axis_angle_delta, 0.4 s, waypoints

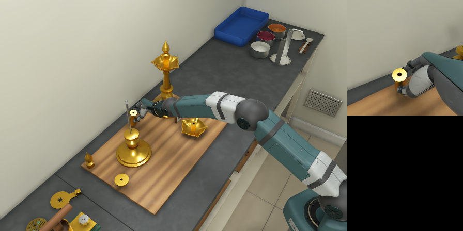R 410 -741 85, 63 -22 -74, -33 -95 0, 9, tips 11 28 124, 25 61 126, 6 44 65. Base. Camera 685 193 1045, -32 -63 -71, -89 45 0

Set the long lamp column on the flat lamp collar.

position: -1.1 3.5 9.7; rotation: -0.97 -0.23 -0.08 0.1; gripper: 0.0; thumb: 1.2 2.4 -0.8; index: -0.5 -2.5 -1.1; middle: 0.0 0.1 -0.2
base: 0.0 0.0 0.0
